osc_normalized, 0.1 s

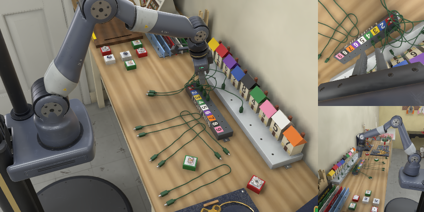R 601 -10 1009, 19 3 -98, 28 96 8, 22. Base. Camera 117 -913 1848, 24 68 -70, 94 -33 0

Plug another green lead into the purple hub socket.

[-0.093, 0.106, 0.002, 0.028, 0.099, -0.021, 0.60, 0.000, 0.000, 0.000]
